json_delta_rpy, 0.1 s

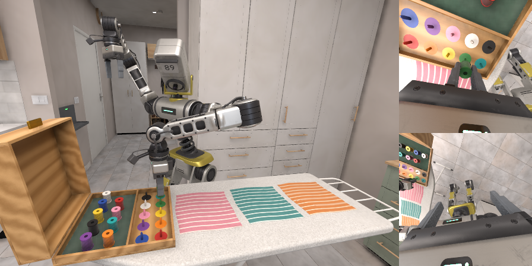R 316 -129 1338, 0 0 -100, 0 -100 0, 110. L 372 271 946, -1 0 -100, -50 -86 1, 24. Base. Camera 708 748 1310, -72 -64 -26, -67 74 2

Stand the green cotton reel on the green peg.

{"left": {"position": {"x": -0.1, "y": 0.2, "z": -1.9}, "grip": 0.18}}
